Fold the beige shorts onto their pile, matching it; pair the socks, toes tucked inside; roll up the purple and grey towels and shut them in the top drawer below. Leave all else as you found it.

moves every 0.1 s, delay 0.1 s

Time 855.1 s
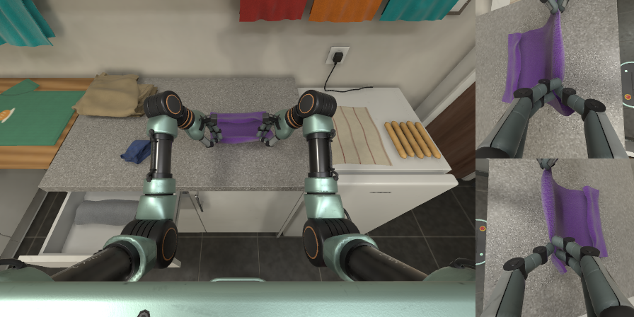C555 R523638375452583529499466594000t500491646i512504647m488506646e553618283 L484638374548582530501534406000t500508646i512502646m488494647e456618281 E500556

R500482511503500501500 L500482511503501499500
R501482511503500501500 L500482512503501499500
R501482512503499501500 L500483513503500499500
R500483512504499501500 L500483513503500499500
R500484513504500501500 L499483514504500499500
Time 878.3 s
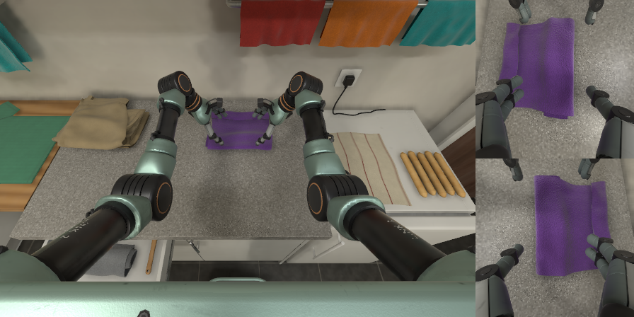C555 R521647388451587512500486599090t500447646i512554647m488554647e555604301 L486646387548587513501514401090t500554645i512447647m488446647e453604300 E500556

R504504501502500499500i500488500m500488500 L496503502502500501500i500512500m500511500
R504504502503500499500i500488500m500488500 L496505502503500500500t500497500i500512500m500512500
R504504502t500503500i500488500m500488500 L496505502503500500500t500497500i500512500m500512500
R504505502503500499500t500506500i500488500m500488500 L496505502503500501500t500494500i500512500m500512500
R503506503503500499500t500509500i500489500m500489500 L497505503503500501500t500492500i500510500m500512500
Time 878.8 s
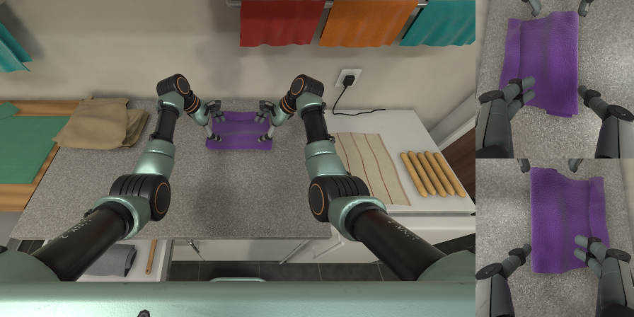C555 R523649389453587516500482598062t500456646i512535647m488535647e556605300 L484649389548586516500518402062t500544645i512465647m488464647e452604300 E500556

R501506503503500500500t500511500i500495500m500495500 L499506502t500488500i500505500m500505500
R500505503t500512500i500496500m500496500 L500506503502500500500t500488500i500504500m500505500
R500506502502500500500t500503499i500496499m500496499 L500506503503500500500t500498499i500503499m500504499
R501506502t500512497i500488497m500488497 L499506502t500489497i500512497m500512497
R500506502502500500500t500503500i500499500m500499500 L499506502502500500500t500498500i500501500m500502500
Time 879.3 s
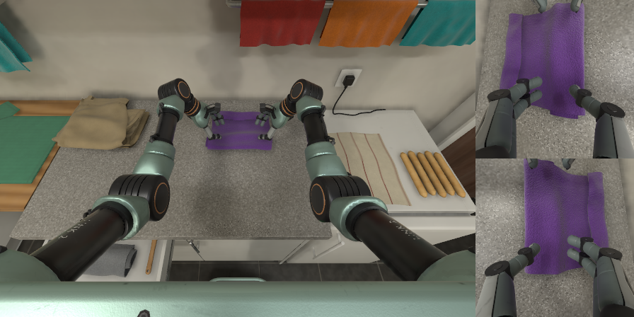C555 R524653392453586519499478597040t500469645i512526646m488526646e556605300 L484653391547586520500522403040t500532645i512474646m488474646e452604299 E500556

R500505503502500500500t500512498i500494499m500493499 L500505502t500488498i500507499m500507499
R500506502502500500500t500499501i500505501m500505501 L500506502502500500500t500501501i500495501m500495501
R500507501502500500500i500504501 L500506501i500496501
R500507500 L500507500502499500500t500504502
R500507499501500500500m500503501 L500506499
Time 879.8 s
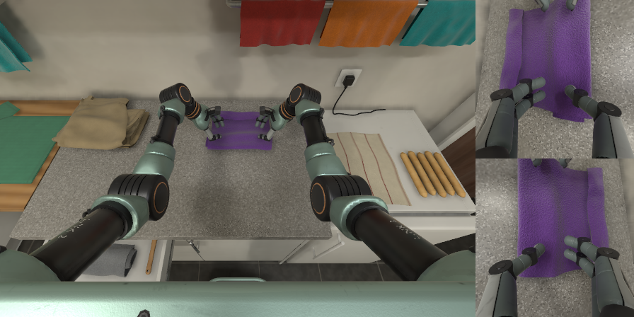C555 R524657393453585522499475597033t500474645i512525646m488524646e556605300 L484657393547586522500525403034t500526645i512475646m488475646e451604300 E500556

R500506499 L500507498
R500507498 L500506499
R500505498 L500505499
R500503499 L500503499
hold
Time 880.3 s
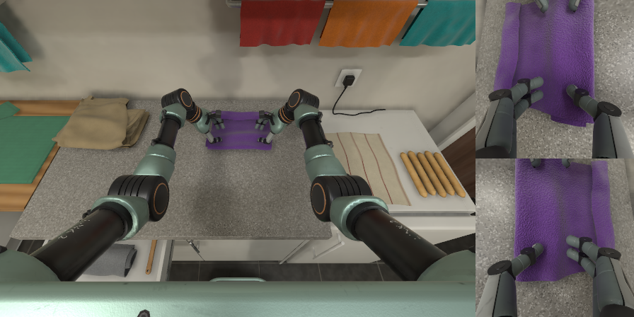C555 R524661393453585522499474597036t500473645i512526646m488526647e556605300 L484660393547585523501526403036t500527646i512474646m488474646e451604300 E500556

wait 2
Rt500499501
hold
L500500500
Rt500499500
Lt500500499
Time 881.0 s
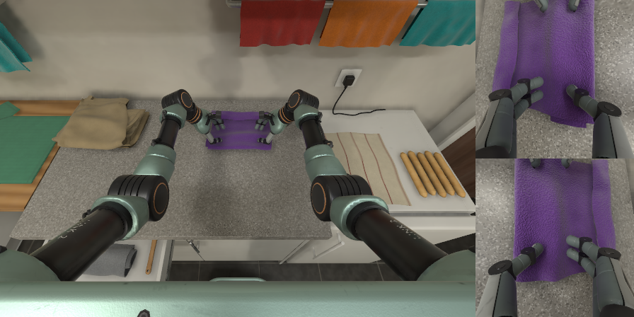C555 R524661394453585522499474597036t500473646i512526646m488526647e556604301 L484661393547585523501526403036t500527646i512474646m488474646e451604300 E500556

hold
hold
R500499493 L500499493
R500499486 L500499487
R499499479 L501499479
R500499475t500498500 L500499475t500501501
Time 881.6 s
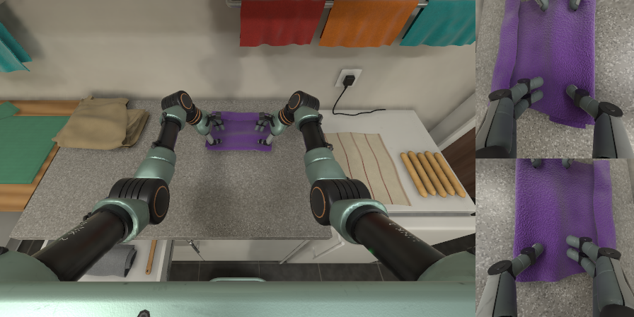C555 R524661390453585522499474597036t500473645i512526646m488526647e556609296 L484661390547585523501526403035t500527645i512474646m488474646e452608295 E500556

R500499473 L500499473
R500499474 L500499474
R499500475500500500500 L500500474
R500500475 L500500475
R500499475 L500499475500501500500
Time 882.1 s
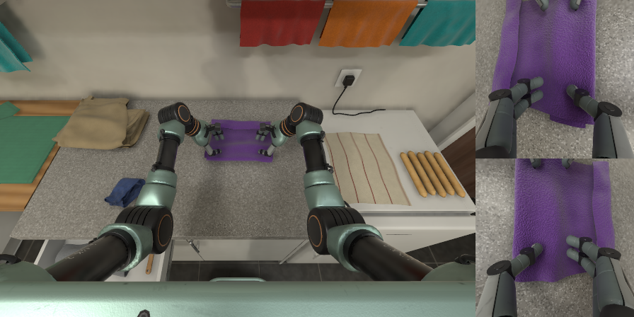C555 R524661376453585523499474597037t500472645i512526646m488526647e555618283 L484661376547585523501526403036t500527645i512474646m488474646e454618283 E500556

R500499474500500501500 L500499474
R499500474 L500499474500501499500
R500500474501499501500t500500501 L500499474
R500499474 L500500474500501498500
R500499475 L499500475500501497500
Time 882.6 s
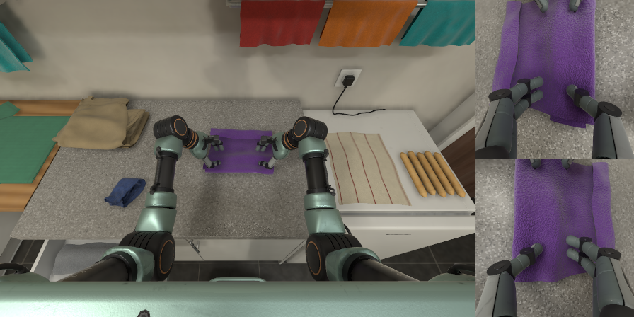C555 R524661365452584523499473596036t500473646i512526646m488526647e554624271 L484661364548585523500526404036t500527646i512474646m488474646e455624271 E500556

R499500475500500501500 L499500475500501496500
R500500475t500499500 L499499475500501497500
R500500475500500501500 L500499475500501498500
R500499475 L500499475500501498500
R500499479500499501500 L500500479500501498500
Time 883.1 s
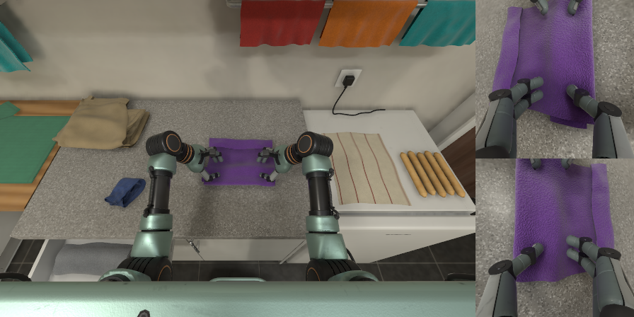C555 R524661352451584524500473596036t500473646i512526646m488526647e553628259 L484661352552582523500527404036t500527646i512474646m488474646e454627259 E500556

R500500485t500498500 L500500485
R500500493 L500500493500500499500
hold
hold
hold
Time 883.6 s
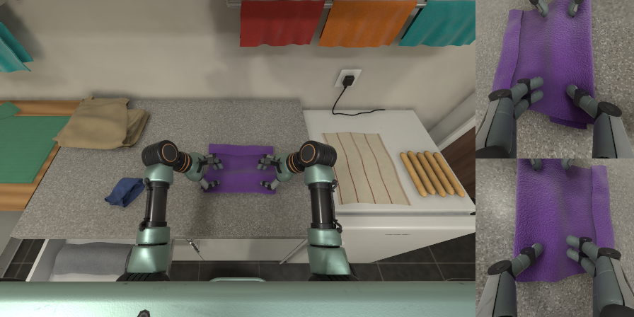C555 R524661347450583523499473596037t500472646i512526646m488526647e553628256 L484661347554581523500527404036t500527646i512474646m488474646e454628256 E500556

hold
R500495499 L500494499
R500490500 L500489500
R500485504499500500500 L500485504499500500500
R500484507497500499500t500501500 L501484507497500500500
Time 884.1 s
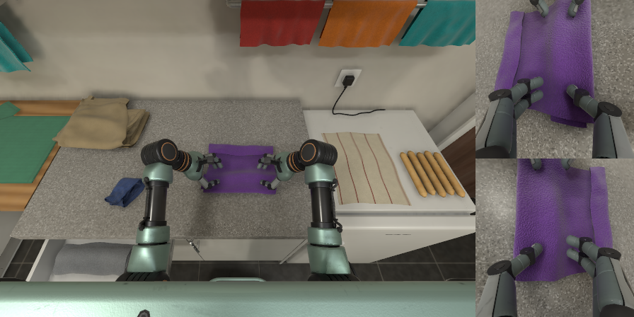C555 R524659348450584523499473596037t500472646i512526646m488526647e553628257 L484658347554581522500527404036t500528646i512474646m488474646e454628257 E500556

R500486514496500499500 L501486513495500500500
R500489518494501499500 L502490518494501501500
R501492520494501499500 L502492520494500502500
R501493520495500499500 L503493520495499503500
R501494520496500499500 L502494519495499504500
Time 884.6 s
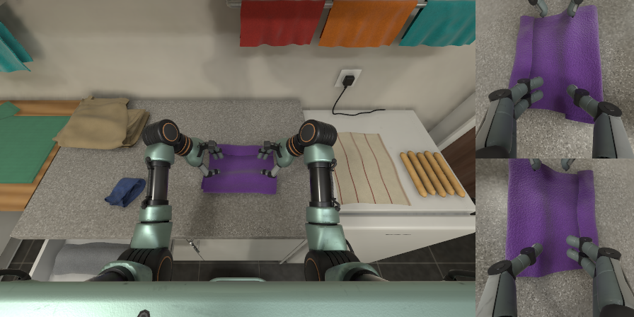C555 R524653356452586516500482598036t500473646i512526646m488526647e553624271 L485653355553584515500517402036t500528646i512474646m488474646e455623271 E500556

R501494520495500499500 L502494520496499504500
R502496519495500499500 L501496520496499504500
R501497520495501499500 L501498521495500504500
R501499519495501499500 L501499521495500503500
R501500519495501498500 L501499521496500502500
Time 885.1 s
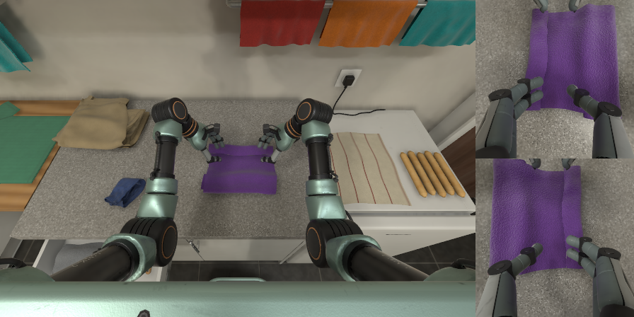C555 R525651367453588508500491600036t500473646i512526646m488526647e555617285 L485652367547588507500508400036t500528646i512474646m488474646e455616286 E500556

R501501518495501498500 L500501520496501501500
R501501517495501498500 L500502520495501501500
R501503517495501498500 L500503521495501501500
R501504517495502498500 L500503521495501501500
R501507514495502499500 L499507516495501501500
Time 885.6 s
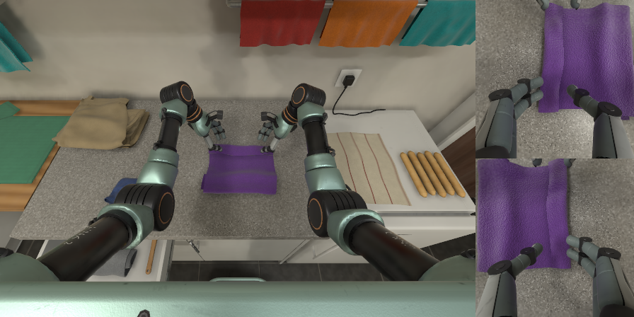C555 R525653376456590500501501600036t500473646i512526646m488526647e555607298 L485653378545589498498499400036t500528646i512474646m488474646e453603301 E500556

R501509511496501499500 L500509511496501501500
R500510506497501499500 L500510505498500501500
R500508501 L500507501
R500504498 L499504498
hold
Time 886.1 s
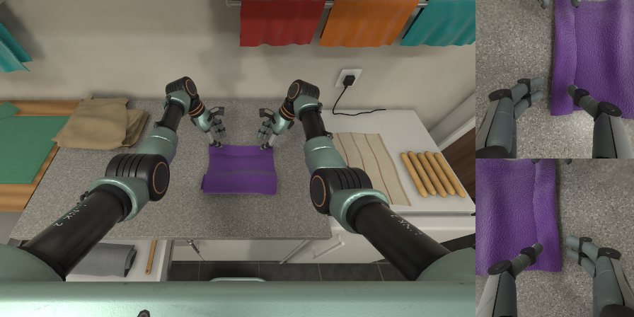C555 R525658380458590495503507600036t500473646i512526646m488526647e556601303 L485658382544590493497494400036t500528646i512474646m488474646e452595307 E500556

L500499498
hold
hold
R500501500 L500501498
R500503500 L500503497
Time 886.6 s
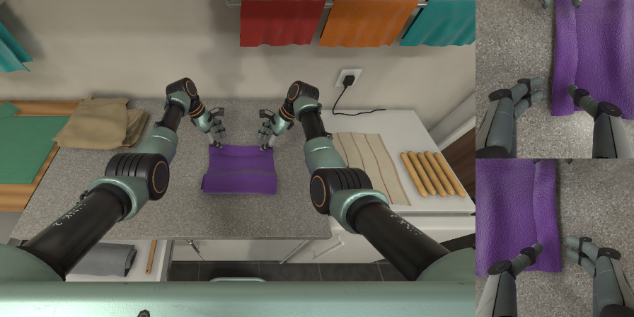C555 R525658381458590495503507600036t500473646i512526646m488526647e556601303 L485658383544590493497494400036t500528646i512474646m488474646e452595307 E500556

R500505500 L500505497
R500507500 L500507498
R500508500 L499507498
R500508499 L499508498
R500506498 L500507498
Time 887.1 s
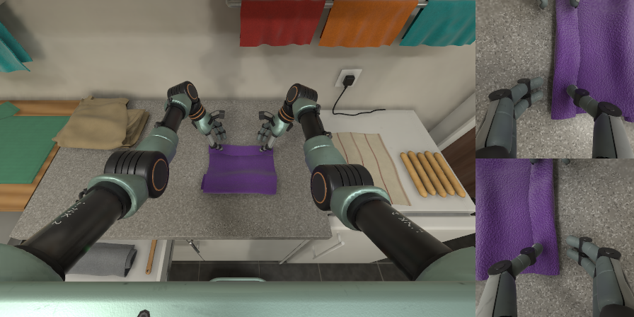C555 R525662381458590495503507600036t500473646i512526646m488526647e556600305 L485662382544590493497494400036t500528646i512474646m488474646e452593308 E500556

R500504498 L500503498
hold
Lm500499501
hold
Lm500499501
Rt500504500i500496500m500496500 Lt500495500i500504500m500503501
R500502496t500505500i500495500 L499501495499500500500i500505500m500504500
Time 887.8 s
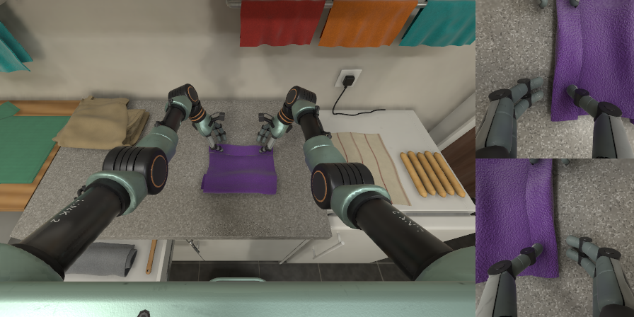C555 R525664382458590496503506600035t500473646i512525647m488526646e556599305 L485664383544590494497495400035t500527646i512475646m488475646e452592309 E500556

R500502495t500505500m500496500 L499501494t500495500m500505500
R500501493t500505500i500495500m500496500 L500501493t500495500i500505500m500505500
R500501493498500500500t500505500i500495500m500496500 L500501492498500500500t500495500i500505500m500505500
R500501493t500505500i500495500m500496500 L500501492t500495500i500505500m500505500
R500501494498500500500t500505500i500495500m500496501 L500501493498500500500t500495500i500505500m500505500
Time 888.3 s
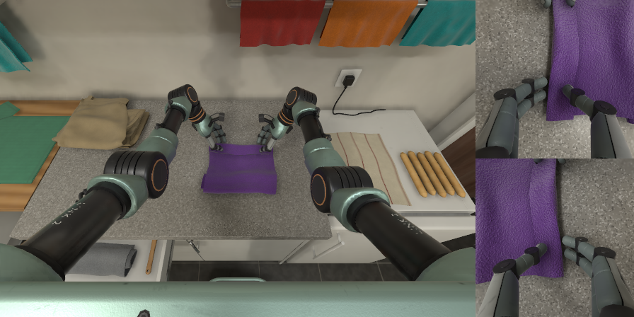C555 R525664381458590495503507600022t500481646i512518647m488522646e556601304 L485664382544590493497493400021t500519646i512482646m488480646e452594308 E500556

R500501494498500500500t500505500i500495500m500496501 L500501493498500500500t500495500i500505500m500504500
R500501493497500500500t500505500i500495500m500496500 L500500493498500500500t500495500i500505500m500504500
R499502493497500500500t500505500i500495500m500495500 L500500493497500500500t500495500i500505500m500504501
R499502493497500500500t500505500i500495500m500495500 L500500494t500494500i500505500
R500502494497500500500t500506500i500495500 L499501495498500500500t500494500i500505500m500504500
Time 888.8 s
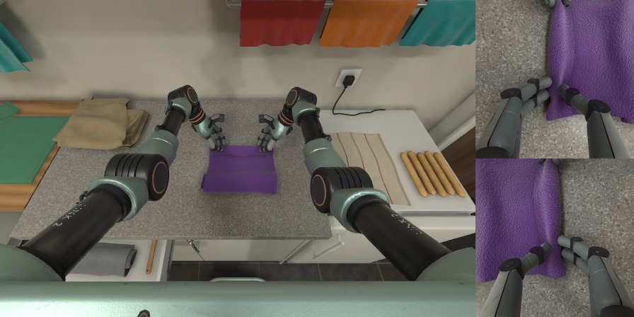C555 R525664379458590493503509599010t500488646i512512647m488517646e556601304 L485664380544589490497490401009t500513646i512489647m488484647e452594308 E500556

Rt500506500i500495500m500496500 L499501495498500500500t500494500i500505500m500506500
Rt500506500i500494500m500496501 L500501495t500493499i500506500
Rt500507499i500493499m500495500 Lt500492499i500507499m500506500
Rt500503499i500492499m500495500 Lt500497498i500508498m500507499
R500502496i500492499m500494500 Lt500497498i500504498m500507499
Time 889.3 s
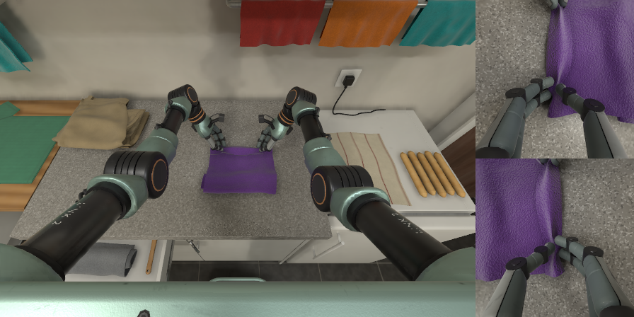C555 R525663379458590491503511599001t500492647i512507648m488513647e556600304 L485664379544589489497489401003t500510648i512491648m488489648e452594308 E500556

Ri500497498 Lm500507499
Rm500493499 Lm500507499
Ri500498498m500493499 Lm500507499
Rm500492499 Lm500507500
Rt500511495i500492497m500492497 Lt500496498i500502499m500503499
Rt500522488i500483492m500483492 Lt500483492i500511495m500512494
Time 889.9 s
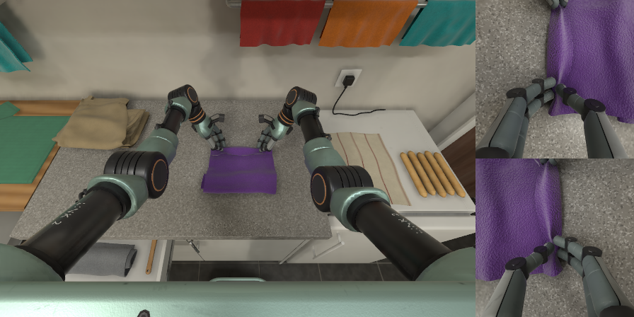C555 R525663379458590491503511599000t500491647i512506647m488510648e556601304 L485664379544589489497489401000t500510647i512494647m488494648e452594308 E500556

Rt500532479i500476486m500475486 Lt500473484i500519490m500520488
Rt500532479i500476486m500474486 Lt500467479i500524487m500526485
Rt500531479m500475486
Ri500482489 L499500497i500521488m500525486
hold
R500499497 L499498497
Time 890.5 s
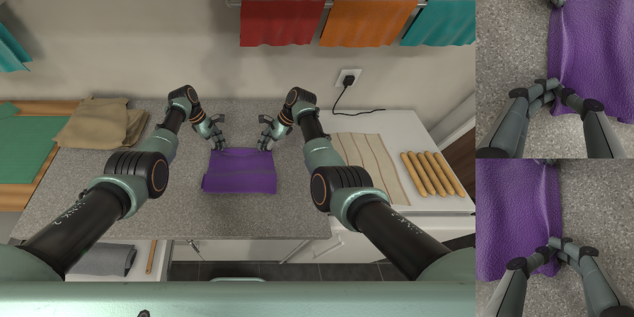C555 R525664378458590491503511599000t500495645i512499644m488509647e556601304 L485664379544589489497489401000t500507646i512498645m488494647e452594308 E500556

R500494496 L499493497
R500489496501500500500 L499487496502500500500t500471481i500519489m500523487
R501484496503499501500t500526484i500485492m500478489 L500483495504500500500t500476486i500515492m500519490
R501482494506499501500t500521489i500489495m500483492 L500482493506500499500t500482490i500511494m500514493
R501482492508499501500t500517491i500492496m500486493 L500482493508500499500t500483491i500510495m500513494
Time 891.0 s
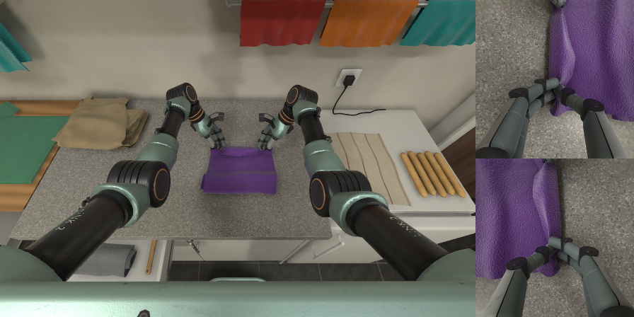C555 R525659377457590493502509600000t500495645i512499645m488509647e556605300 L485659378544590492497492400000t500507646i512497646m488494647e453602301 E500556

R500483491510499502500i500492496m500486494 L499482491509499498500t500481490i500511494m500515493
R500480490511499502500t500519489i500489494m500483492 L499480489510499498500t500478488i500514493m500518491
R500479489510499502500t500522487i500487493m500481491 L499479488510499498500t500476486i500516492m500520490
R499479488509499502500t500525484i500485491m500478489 L500479488509499498500t500473483i500518490m500522488
R500479488509498502500t500527482i500483489m500476487 L499479488508499499500t500471481i500520488m500524487
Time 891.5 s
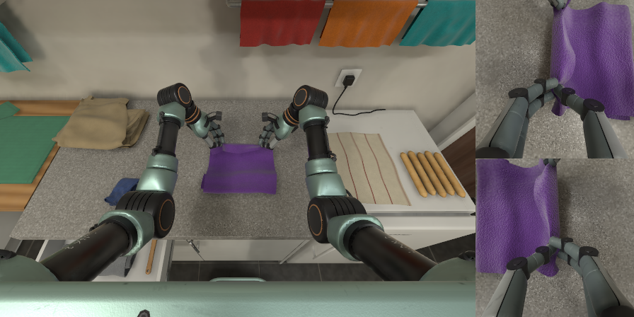C555 R525649373454588509501491600000t500495645i512500645m488510647e555615289 L485649374546588508499510400000t500507646i512497646m488494647e455613289 E500556

R500479488509498501500t500530480i500481488m500474486 L499479488508500499500t500470480i500521488m500525486
R500478489509499502500t500525484i500484491m500478489 L500478488509500498500t500474484i500518490m500522489
R500478489508499502500t500524485i500485491m500479489 L500478488509500497500t500480489i500513493m500517492
R500478489508499503500t500527483i500483490m500476488 L500478488508501497500t500478487i500514492m500518491
R500479489508498503500t500523486i500486492m500480490 L499479488507502497500t500482490i500511494m500515493
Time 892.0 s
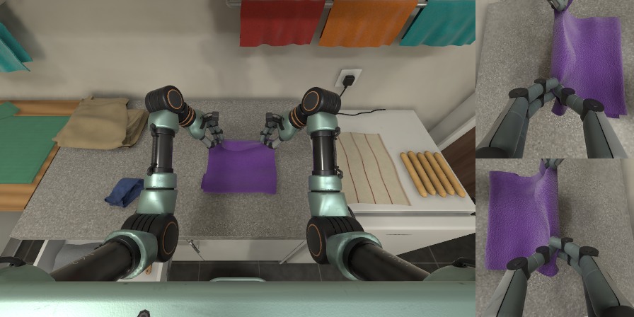C555 R525638368451585522499475597000t500495645i512500645m488510647e555620281 L485638368549584522500525403000t500507646i512497646m488494647e456618281 E500556

R500479489507498503500t500517491i500491495m500485493 L499479488507502496500t500485492i500509495m500513494
R500479489506498503500t500516492i500492496m500486494 L499479488506501496500
R500479488506499503500t500514492i500493496m500487494 L500478489506501496500
R501479489507499503500i500492496 L500479489507502497500
R501478489507498503500 L500478488507502497500
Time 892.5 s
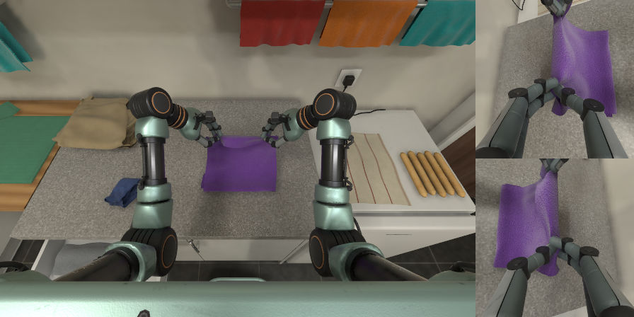C555 R525627363446578531499463593000t500495645i512500645m488510647e557622276 L485627363555578531500537407000t500507645i512497646m488494647e456621276 E500556

R500478489507498503500 L500479488506501497500
R500478489507499504500 L499478489507501497500
R500479489507499504500 L499478489507501497500
R500478489507498503500 L500478488507501497500
R500478489506498503500 L500478489507502497500
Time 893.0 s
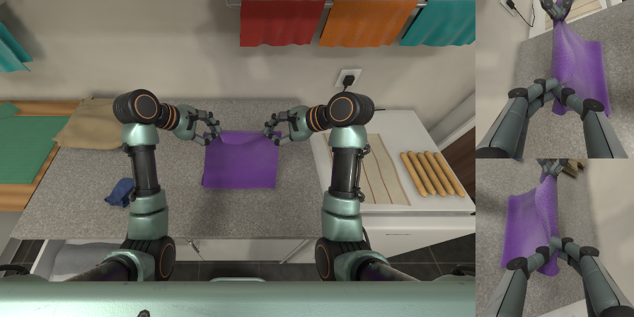C555 R525616358441570539499451587000t500495645i512500645m488510647e560624273 L485616358559571539500548412000t500507645i512497646m488494647e455623272 E500556

R500478490506498503500 L500478490506502497500
R500478491505498503500 L499478491505502497500
R500478491505498503500 L499478491505502497500
R500477491505498503500 L499477491505502497500
R500478491505498503500 L500477491505502497500
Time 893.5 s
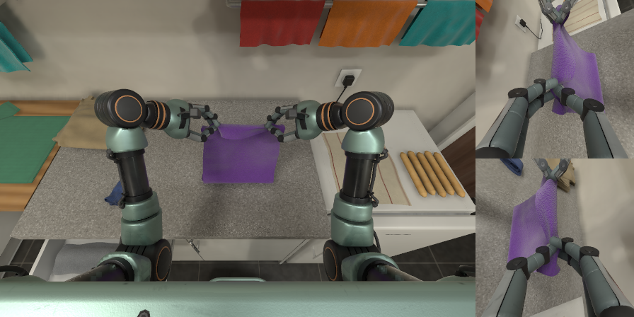C555 R525605354436563544499443582000t500495645i512500645m488510647e565624272 L485605354564563544500557418000t500507645i512497646m488494647e452624272 E500556

R500477491505498503500 L500478491505502497500
R501477491505498503500 L500478491505502497500
R500477492505497503500 L500477491505502497500
R500478492505497503500 L500477492505503497500
R500477492505497503500 L499477493505503497500
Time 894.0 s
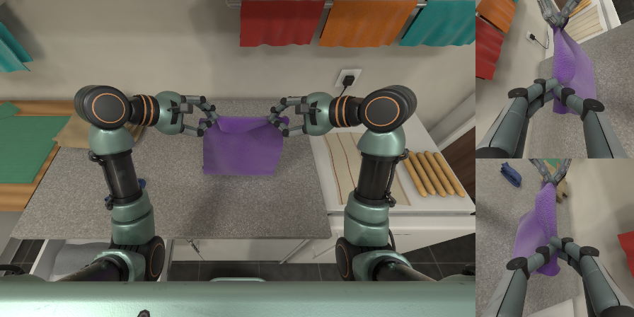C555 R525593350431556546499436577000t500495645i512500645m488510647e572623275 L485593350568556547500564423000t500507645i512497646m488494647e447623274 E500556

R500477493505498503500 L499477493505502497500
R500476493505498502500 L499477493504502497500
R500477493504498502500 L500477493504503498500
R500477494504497503500t500514493 L500477493504503498500
R500479495504497503500 L500479494504502497500
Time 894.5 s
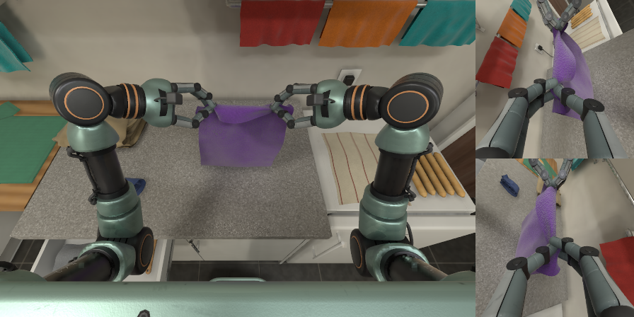C555 R525581347427549548500430571000t500495645i512500645m488510647e580619278 L485581347573549548500570429000t500507645i512497646m488494647e441621279 E500556

R500484496504498502500 L500484496504502497500
R500489497 L500489497
R500494497501499501500
R500498498
hold
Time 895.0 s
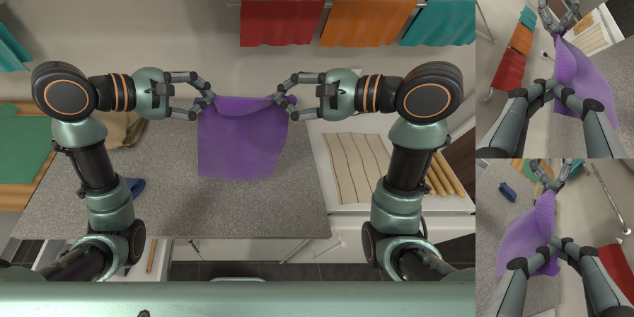C555 R526575346424545547500427568000t500495645i512500645m488510647e584617280 L485575346575545548500573432000t500507645i512497646m488494647e438619281 E500556

hold
hold
hold
hold
hold
